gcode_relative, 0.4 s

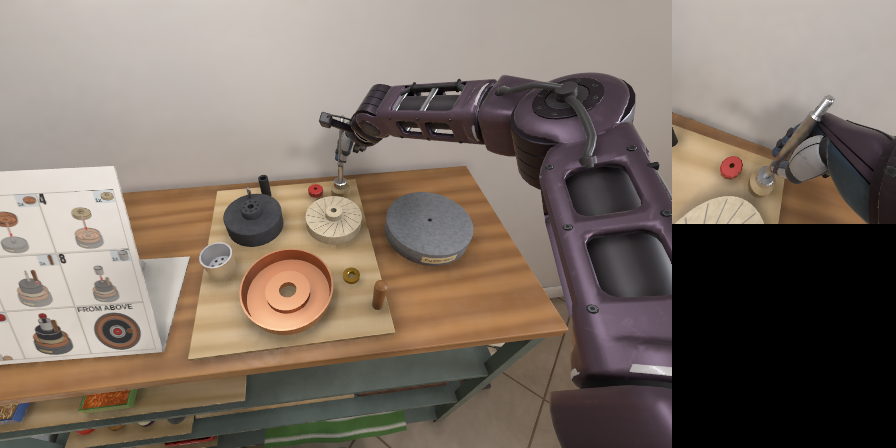R 685 -93 109, 5 29 -96, 98 -18 0, 4, tips 12 30 105, 20 46 105, 5 48 105, -8 34 49, -18 33 44. Base. Camera 130 -12 527, 66 -8 -75, -13 -99 0

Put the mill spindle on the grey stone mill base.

G91 G1 X-21.5 Y-25.1 Z18.5 A0.0 B0.0 C6.5 S0.0
M100 (ring) 0.1 0.9 -0.6
M100 (little) -0.2 1.0 -0.8
